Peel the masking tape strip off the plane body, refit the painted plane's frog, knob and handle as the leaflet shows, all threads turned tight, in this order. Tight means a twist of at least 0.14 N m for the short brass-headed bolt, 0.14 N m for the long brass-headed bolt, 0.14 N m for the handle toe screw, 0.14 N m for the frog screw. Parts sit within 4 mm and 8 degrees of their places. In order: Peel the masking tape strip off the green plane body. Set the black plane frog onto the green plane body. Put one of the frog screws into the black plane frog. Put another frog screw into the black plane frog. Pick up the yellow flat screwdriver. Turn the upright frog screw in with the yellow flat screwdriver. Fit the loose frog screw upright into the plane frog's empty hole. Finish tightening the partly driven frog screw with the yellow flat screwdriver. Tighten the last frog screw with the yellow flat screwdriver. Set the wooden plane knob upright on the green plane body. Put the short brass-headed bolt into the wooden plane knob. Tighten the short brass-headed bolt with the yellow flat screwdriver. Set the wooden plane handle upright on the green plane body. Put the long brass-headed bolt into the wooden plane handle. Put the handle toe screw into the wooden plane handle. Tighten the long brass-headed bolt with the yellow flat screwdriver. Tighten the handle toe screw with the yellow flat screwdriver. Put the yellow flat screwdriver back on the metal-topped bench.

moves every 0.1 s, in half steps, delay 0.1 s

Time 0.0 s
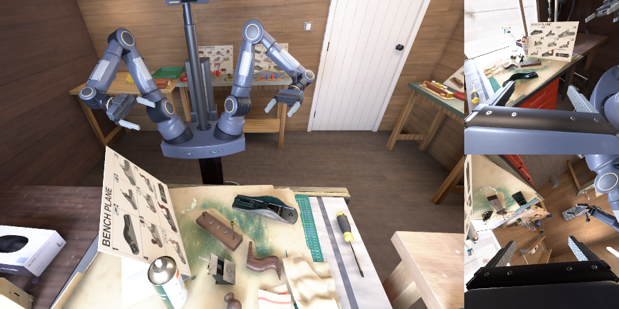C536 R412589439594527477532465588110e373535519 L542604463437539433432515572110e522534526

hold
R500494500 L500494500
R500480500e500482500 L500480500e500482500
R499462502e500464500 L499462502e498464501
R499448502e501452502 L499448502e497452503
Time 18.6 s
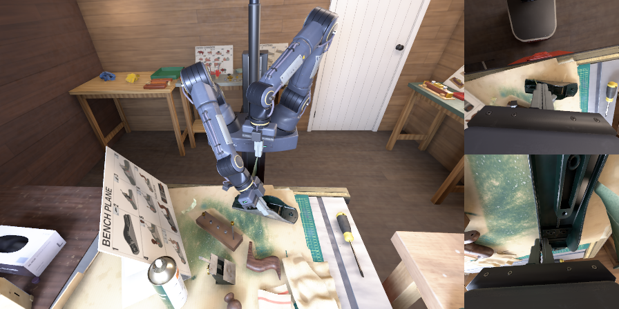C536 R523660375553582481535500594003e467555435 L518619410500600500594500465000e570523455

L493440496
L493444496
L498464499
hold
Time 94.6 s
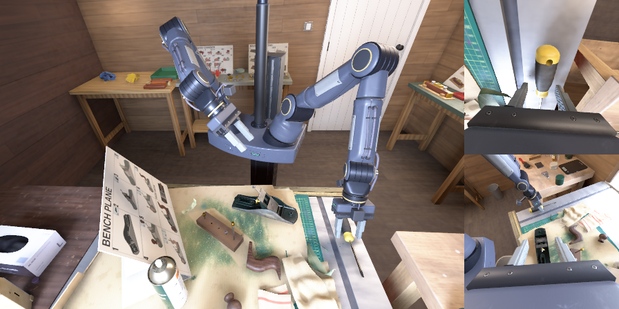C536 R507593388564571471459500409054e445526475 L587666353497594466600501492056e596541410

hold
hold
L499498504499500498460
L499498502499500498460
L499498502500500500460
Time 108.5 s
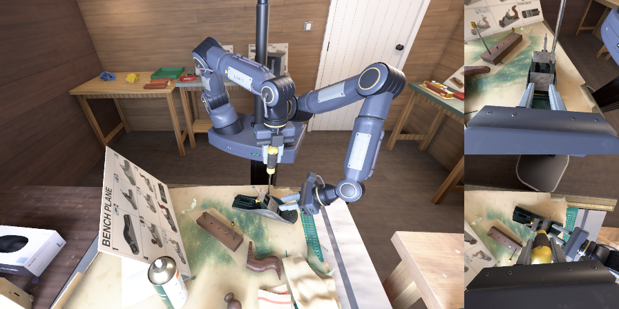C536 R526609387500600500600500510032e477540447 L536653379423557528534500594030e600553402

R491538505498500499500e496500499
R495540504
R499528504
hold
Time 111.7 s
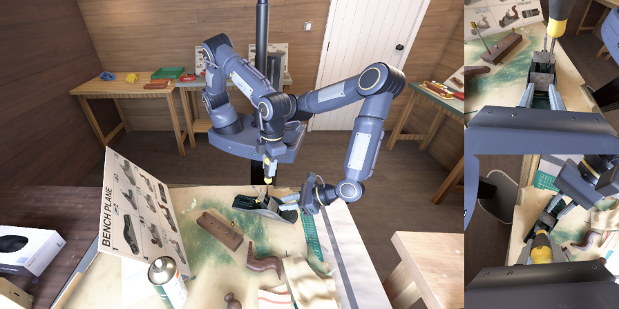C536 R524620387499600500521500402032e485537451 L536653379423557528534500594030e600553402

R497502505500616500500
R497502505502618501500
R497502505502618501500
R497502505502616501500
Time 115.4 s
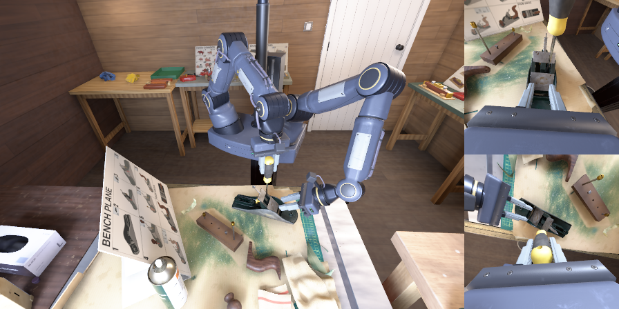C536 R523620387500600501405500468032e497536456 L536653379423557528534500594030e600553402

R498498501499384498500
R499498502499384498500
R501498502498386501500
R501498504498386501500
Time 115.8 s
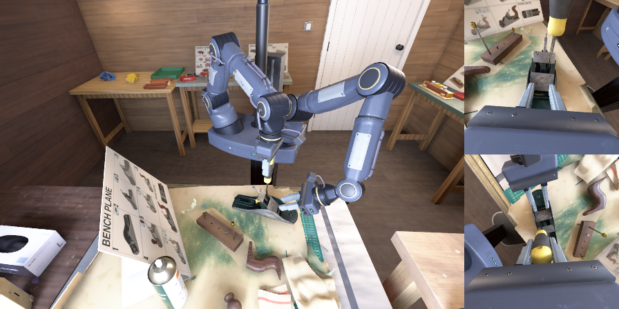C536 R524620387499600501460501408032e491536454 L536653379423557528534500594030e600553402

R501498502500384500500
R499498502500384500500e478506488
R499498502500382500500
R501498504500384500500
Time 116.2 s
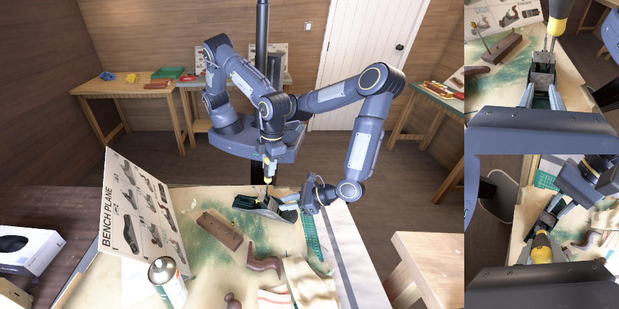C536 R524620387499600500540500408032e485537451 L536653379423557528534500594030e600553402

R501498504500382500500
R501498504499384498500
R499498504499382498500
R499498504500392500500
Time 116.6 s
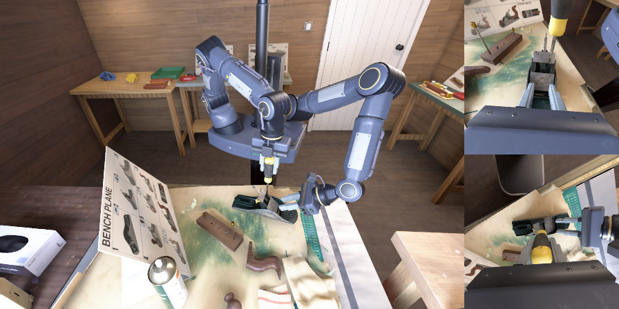C536 R524620387500600499595500468032e480539448 L536653379423557528534500594030e600553402

R499502504500430500500
R499506504500480500500
R499504504500542500500
R499502504500588500500
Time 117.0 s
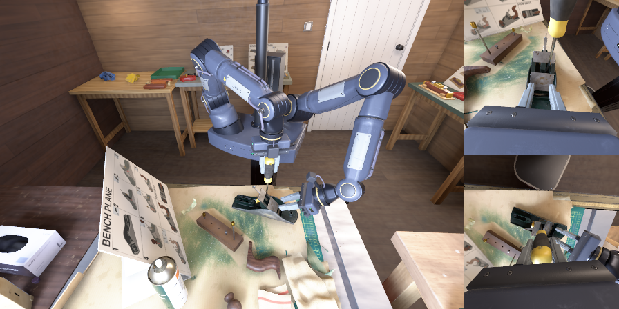C536 R524620387500600499600500505032e476540446 L536653379423557528534500594030e600553402

R499502502500612500500
R499502502500618500500e537490512
R499502502500618500500
R499502502500618500500
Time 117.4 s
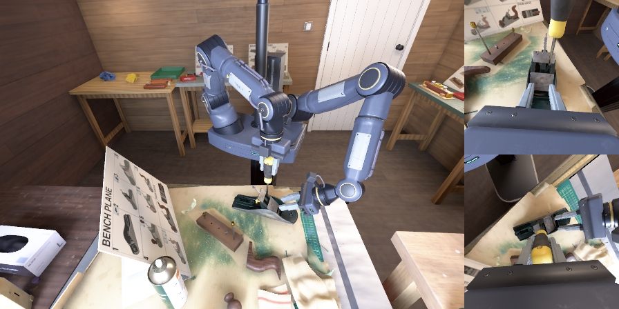C536 R524620387500600499575500434032e481538449 L536653379423557528534500594030e600553402

R497502503500620500500
R497502503502618501500
R497502503502618501500
R497502505501618502500
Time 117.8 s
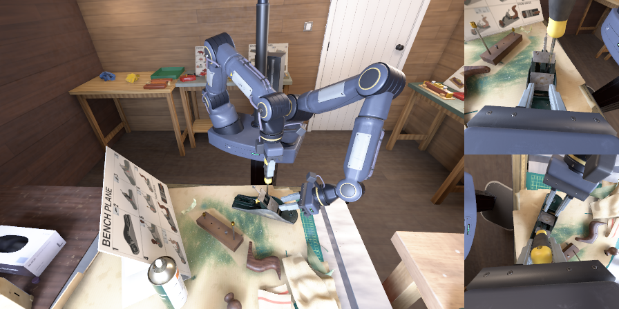C536 R524620387500600500512500401032e486536452 L536653379423557528534500594030e600553402

R498502507501616502500
R498502507501620502500e539500511
R497502505502618501500
R498502507502616501500
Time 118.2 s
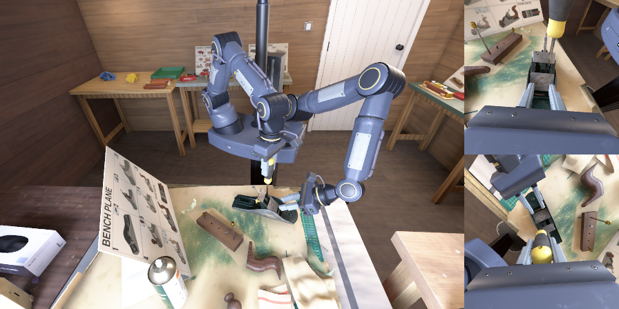C536 R524620387500600500426500432032e493535455 L536653379423557528534500594030e600553402

R498502507502616499500
R498502507502618499500
R500502506502618499500e540510509
R500502506502616501500
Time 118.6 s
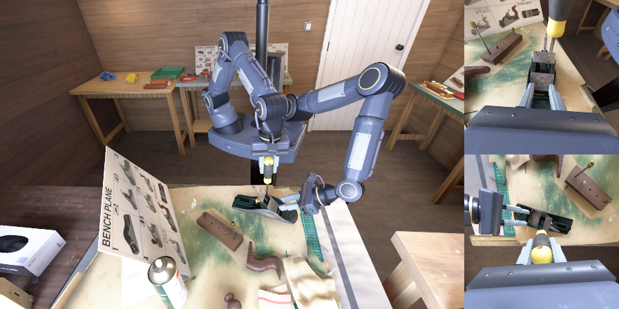C536 R523620387501600500400501509032e499535457 L536653379423557528534500594030e600553402

R502502506502618501500
R500502506502620499500
R500502506502618499500
R500502506502618499500
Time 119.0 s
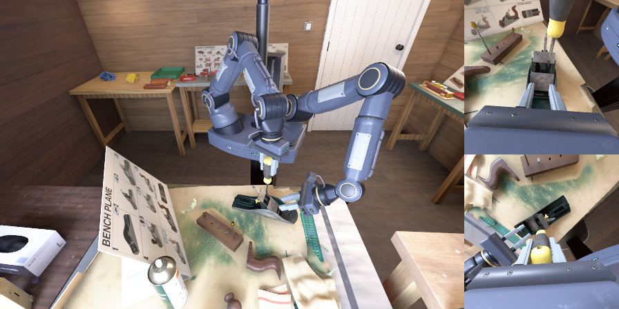C536 R524621387501600500439501579032e506537460 L536653379423557528534500594030e600553402

R502502506502618499500
R502502506502618499500e542518506
R501502504502616499500
R501502504502612499500
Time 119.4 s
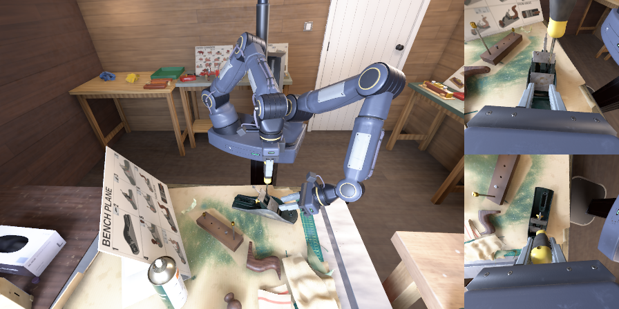C536 R524621388501600499518501598032e513539463 L536653379423557528534500594030e600553402

R501502504502570499500
R501502504500528500500
R499502504
R499502504
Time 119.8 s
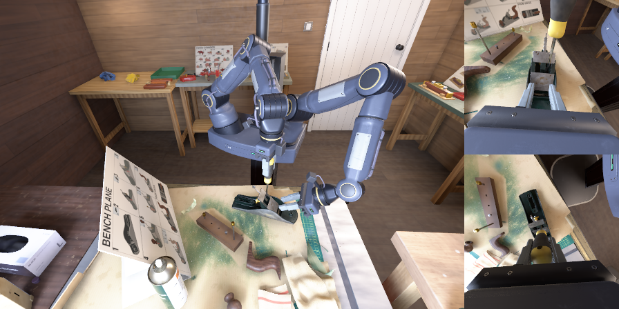C536 R524621387500600499557501582032e518541464 L536653379423557528534500594030e600553402

hold
R499498504
R499494502501492498500
R499494502501452498500
R497496503500410500500
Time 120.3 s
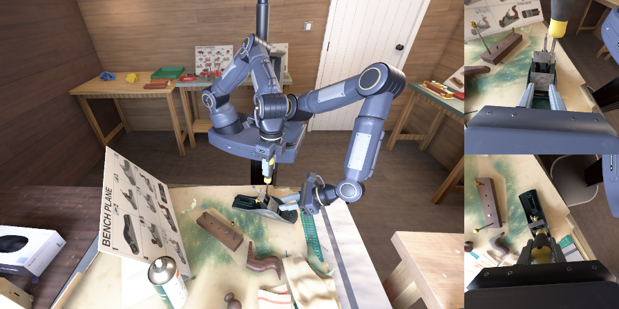C536 R524620388501600499556500583032e517541464 L536653379423557528534500594030e600553402

R499498504498388501500e472490491
R499498504500386500500
R499496502500384500500
R498496501500382500500
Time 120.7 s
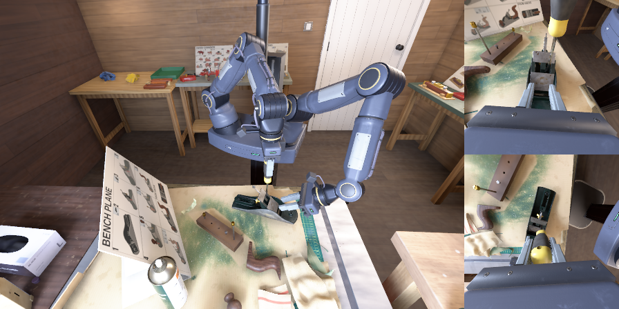C536 R524620388501600500488500599032e511539462 L536653379423557528534500594030e600553402

R499498502499384498500
R497498503499384498500e471494488
R497498503500384500500
R499498502500384500500
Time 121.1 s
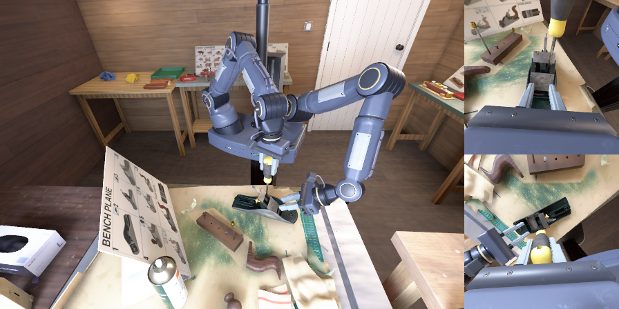C536 R524620387501600501418500557032e504536459 L536653379423557528534500594030e600553402

R499498502500384500500
R499498502500384500500
R501498502500384500500
R499498502500382500500
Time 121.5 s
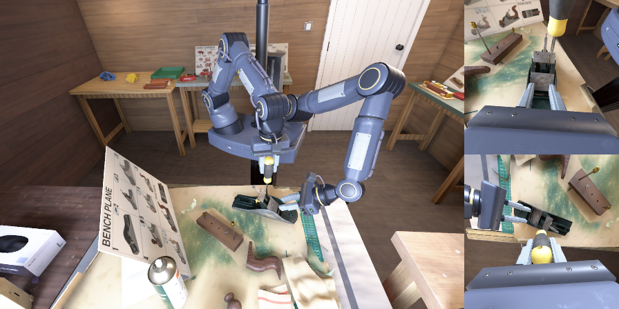C536 R523620387500600501402500479032e498536457 L536653379423557528534500594030e600553402

R499498502500384500500
R499498502500384500500
R501498502499382498500e476504488
R501498502499384498500
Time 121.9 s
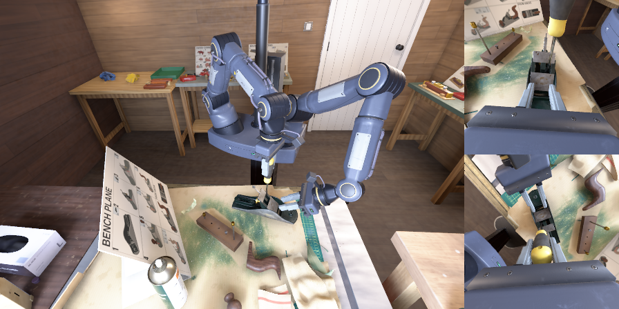C536 R524620387499600501450500413032e491536454 L536653379423557528534500594030e600553402

R501498502500382500500
R501498504500382500500
R499498502500386500500
R499498504499382498500
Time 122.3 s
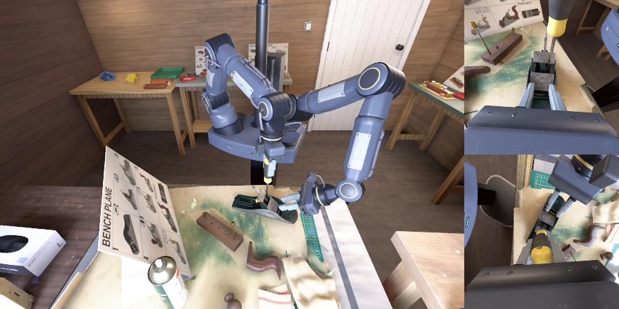C536 R524620387499600500530501405032e486537451 L536653379423557528534500594030e600553402

R501498504499384498500
R501498504498384499500
R499498504498382501500
R499498504500390500500
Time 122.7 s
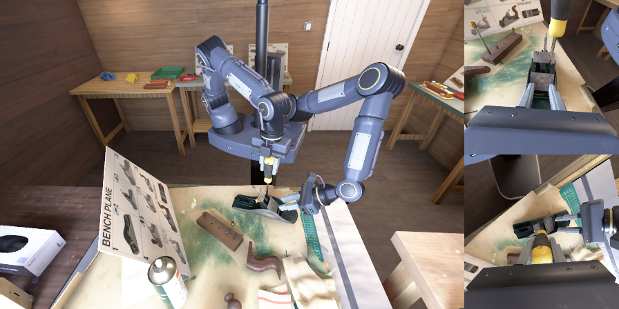C536 R524620387500600499591500458032e479539448 L536653379423557528534500594030e600553402

R499502504500430500500
R501506504500480500500
R501504504500542500500e518496505
R501502502500590500500
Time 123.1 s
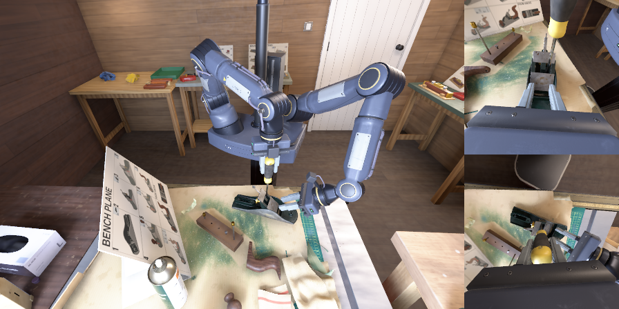C536 R524621387500600499600500508032e476540446 L536653379423557528534500594030e600553402

R499502502500614500500
R499502502500618500500
R499502502500618500500
R499502502500618500500
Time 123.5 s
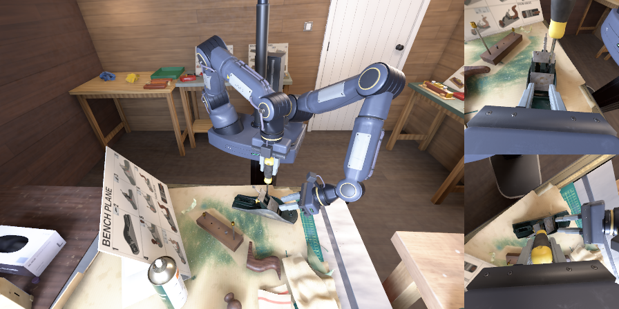C536 R524621387499600499581500441032e481538449 L536653379423557528534500594030e600553402

R497502503500620500500
R497502505500618500500
R497502505500618500500e537496512
R497502505501620502500
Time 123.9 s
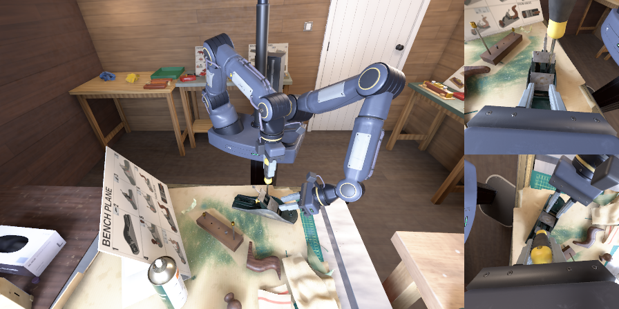C536 R524621387499600500512500401032e486537452 L536653379423557528534500594030e600553402

R497502505502618501500
R497502505502620499500
R498502507502620499500
R500502506502618501500
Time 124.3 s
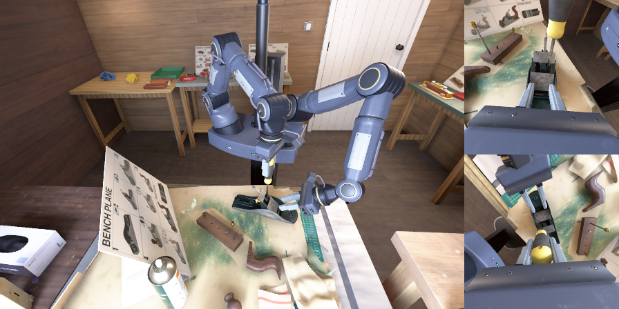C536 R524621387500600500434500425032e493536455 L536653379423557528534500594030e600553402

R500502506502618501500
R500502506502620501500e541506511
R498502507502620499500
R500502506502618499500
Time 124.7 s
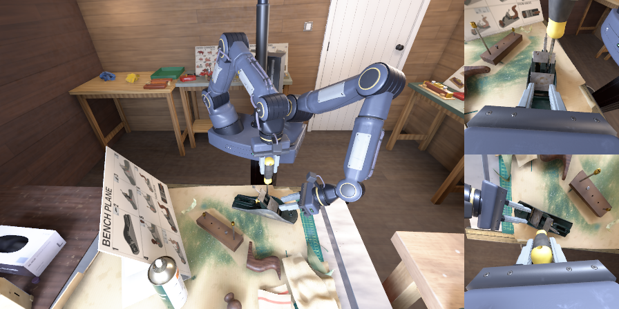C536 R524621387500600500400500499032e499536458 L536653379423557528534500594030e600553402

R500502506502620499500
R500502506502618499500
R500502506502620499500
R502502506502618499500e542516506
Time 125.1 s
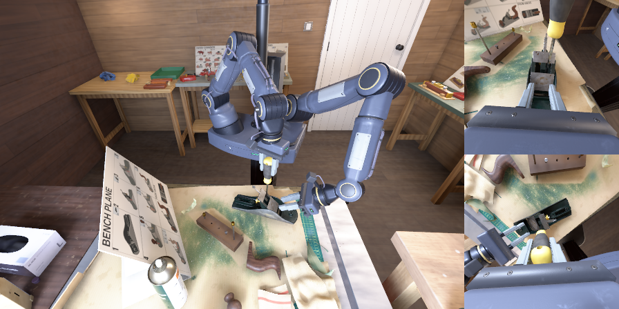C536 R524621387501600500431501573032e506537460 L536653379423557528534500594030e600553402

R502504506502618499500
R502504506502620499500
R501504504501620498500
R501502504501608498500
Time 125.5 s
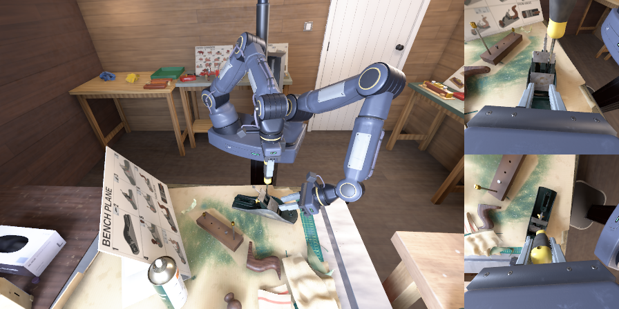C536 R524621387501600499508501600032e514539463 L536653379423557528534500594030e600553402

R501502504501572498500
R501502504502530499500
hold
hold
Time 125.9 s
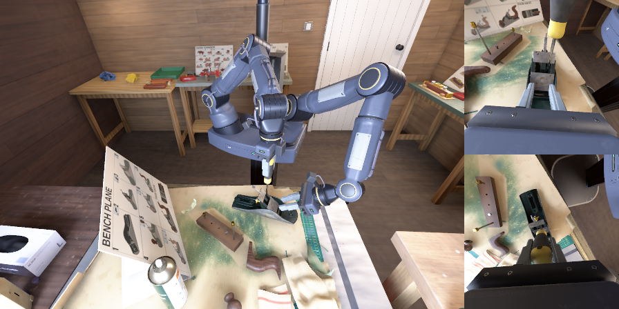C536 R524621387500600499556501583032e517541464 L536653379423557528534500594030e600553402

R500496506501494498500
R502488506501488498500
R501468504499492498500
R503450503500502500500
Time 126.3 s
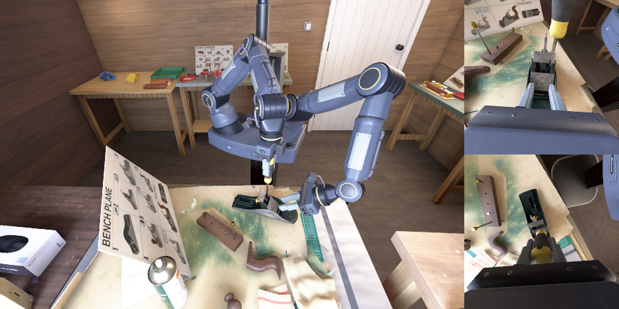C536 R524620388501600500553500585032e517541464 L536653379423557528534500594030e600553402

R508440512500508500500e500490515
R512440526500510500500e504486526
R520436554e505470551
R516440576e502458570 L499498502500500500540
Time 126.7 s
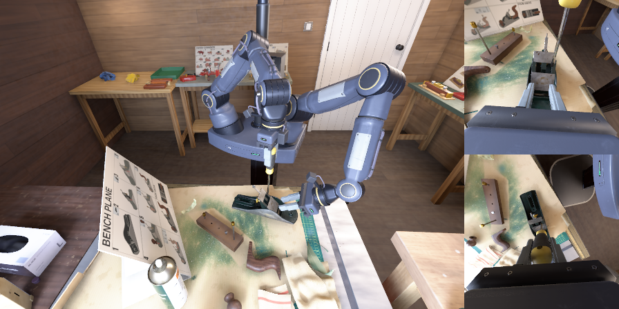C536 R526610390501600500556500583032e516538468 L536653379423557528534500594030e600553402

R480454587e487450581 L499498502500500500540
R434468586498500501500e468446581 L499498502500500500540
R405478580496500501500 L499498502500500500540
R396482577490500503500 L495498504499500498540
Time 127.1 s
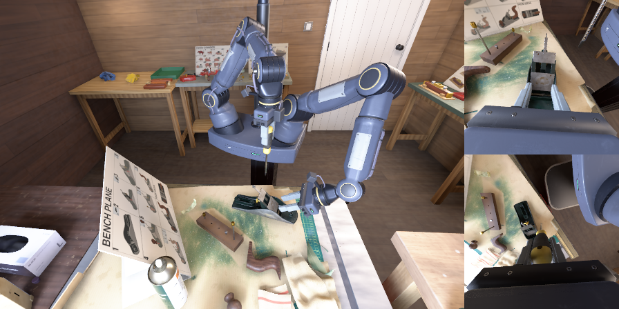C536 R522600406501600499557500582032e513528484 L536653379423557528534500594047e600553402

R395484575489500505500 L482496510494500487534
R399484574487500506500 L465494517488500474500
R395484575485500506500 L456502521485500465500
R396484572485500505500 L456516521484500461500
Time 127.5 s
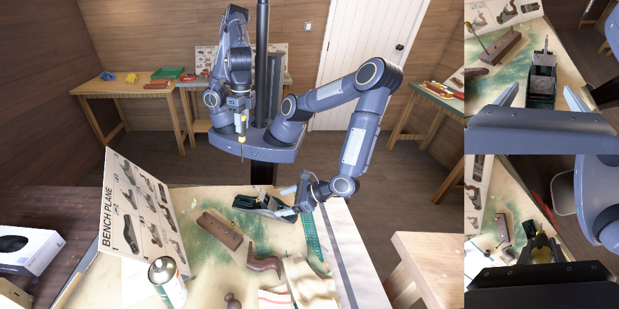C536 R500596420499600491557508582032e499518502 L532652381428565526535500594096e596549403

R401484569487500504500e414488590 L461528516487500469500
R408484563489500505500 L469534513492500479500
R422488554491500505500 L480534510497500488500
R433492547493500504500e517514558 L486524508
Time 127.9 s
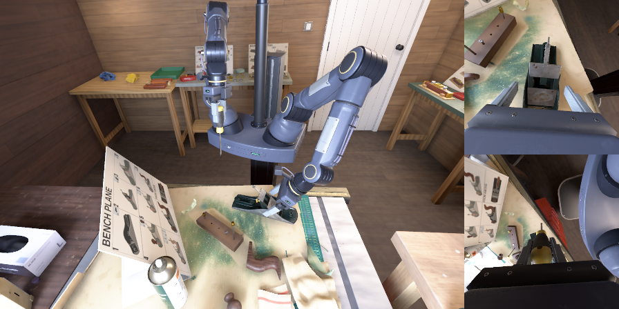C536 R480594434497598481556517581032e481515520 L524657383444580520535500594096e585544402

R444492542495500504500e599522538 L490518507
R447488541495500504500e618526524 L492514507
R447488541495500504500e581520512 L495508504
R447490539e553514503
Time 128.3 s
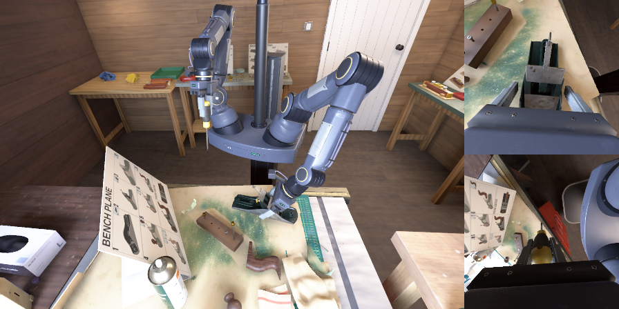C536 R468592442496597476555522580032e491519530 L522662385446582520535500594096e582546400

R466494527e529508500
Re512504497
R499498502
hold
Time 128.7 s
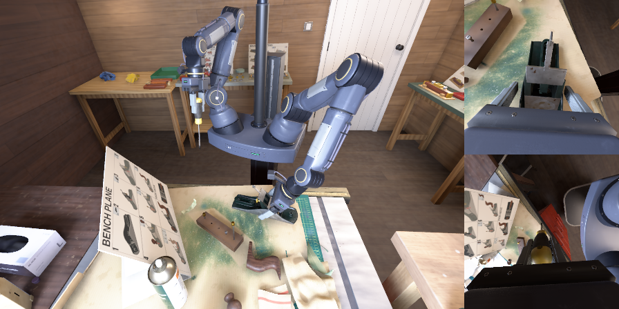C536 R461591447495597475555523580032e498521531 L521663385446582520535500594096e582547399

L499498502498500501460
L499498502498500501460
L501498502500500500460
L501498502500500500460
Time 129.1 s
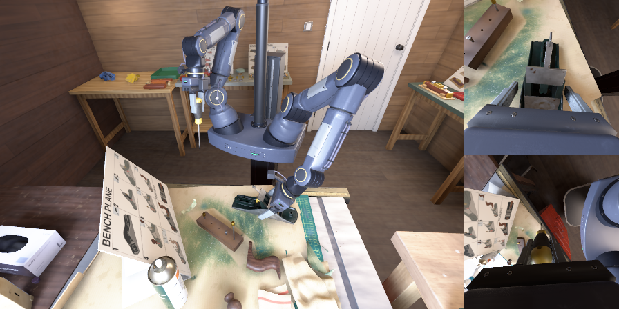C536 R461591447495597475555523580032e498521530 L521663385446582519535501594092e582547399

L499498502500500500460
L499498502500500500490
L499498502500500500490
L499498502500500500490
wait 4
L497492503499500496500
L495486504496500495500
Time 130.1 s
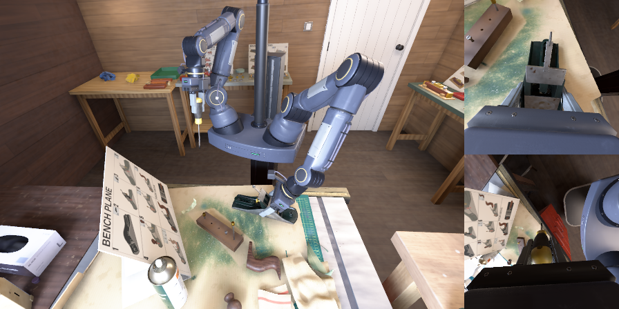C536 R461591447495597475555523580032e498521530 L521662385446582520535500594070e582547399

L492478507495500489500
L488472508494500485500
L482468510490500482500
L481468508490500482500
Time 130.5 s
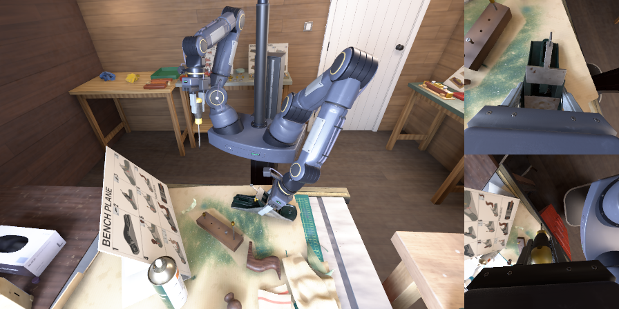C536 R461591447495597475555523580032e498521531 L520660385452586517534500594070e577542402

L483460507492500481500
L484460509492500481500
L480464510492500481500
L480470510492500481500
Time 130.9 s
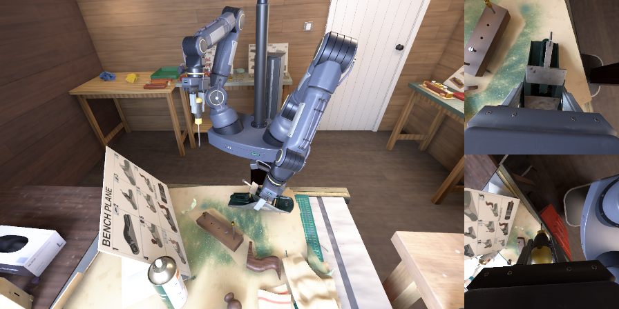C536 R461591447495597475555523580032e498521531 L516655387465593512534501594070e565533409

L478468509492502481500
L479468508492502481500
L481472508493500483500
L483474507493500483500
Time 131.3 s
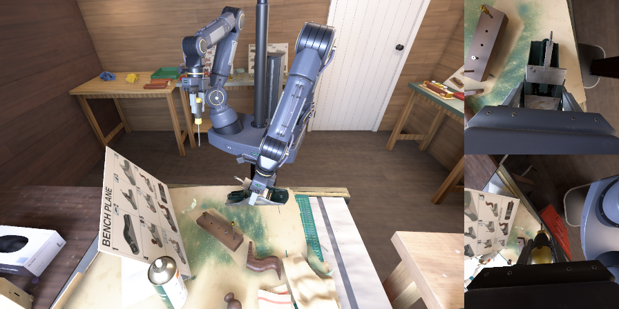C536 R461591447495597475555523580032e498521531 L512651388478597508535500594070e554528417

L486474508493500483500
L490474507494500485500
L490476507494500485500
L489476505494500485500
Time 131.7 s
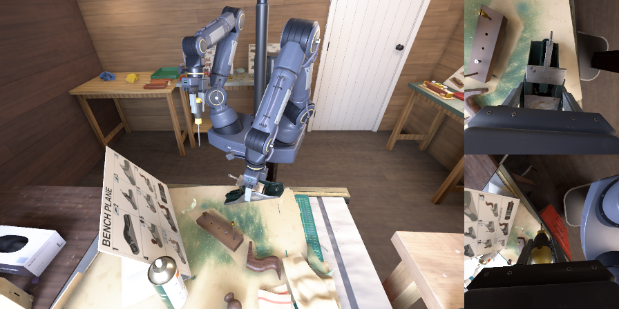C536 R460591447495597475555523580032e498521531 L509647389492600503535500594070e545526424

L489476505494502485500
L491476505494500485500
L493482504
hold
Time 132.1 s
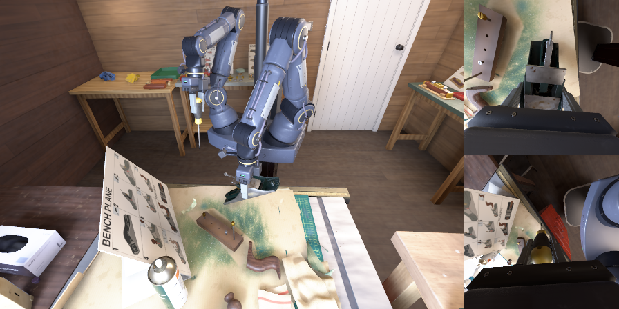C536 R460591447495597475555523580032e498521531 L507644390503600498535500594070e538525429

L501490502
hold
hold
hold
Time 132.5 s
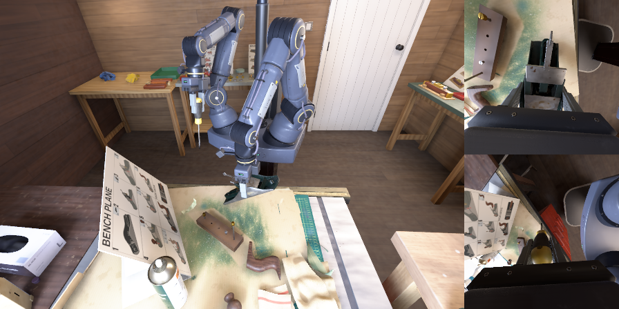C536 R460591447495597475555523580032e498521531 L507643390504600498535500594070e538525430

L499488502503498495500
L497484503503494491500
L494482502505490490500
L492482502505490490500
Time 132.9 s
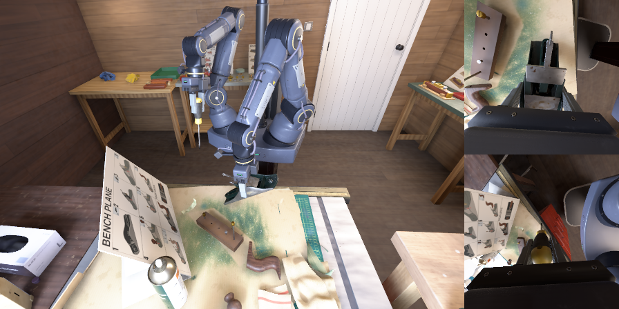C536 R460591447495597475555523580032e498521531 L506643390508600500532497595070e536526430

L494484502507490489500
L494484502505492490500
L496484501505492490500
L495484504505490490500
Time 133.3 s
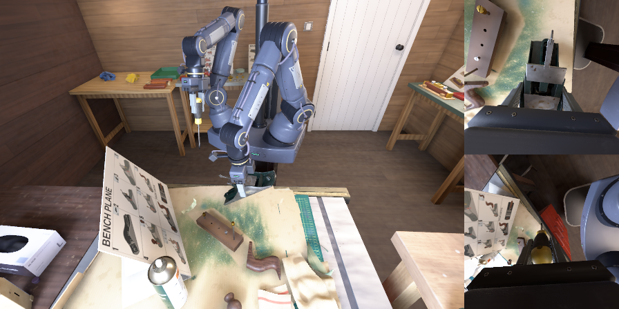C536 R460591447495597475555523580032e498521531 L505641390515599506525491596070e532528430

L495482504505490490500
L495482504505492490500
L494484502507492489500
L494484502507490489500
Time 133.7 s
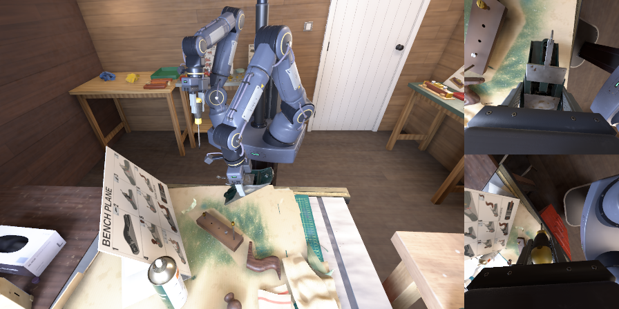C536 R460591447495597475555523580032e498521531 L504639391521597511518485597070e528529429

L494484502505490490500
L495482504505492490500
L495484504507492489500
L494484502507492489500
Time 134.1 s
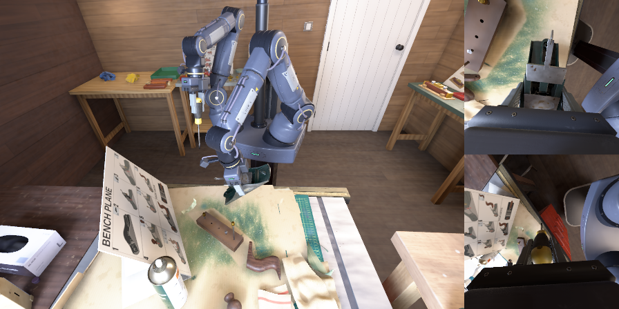C536 R460591447495597475555523580032e498521531 L502638391527595518510479597070e525532428

L496486501504494493500
hold
hold
hold
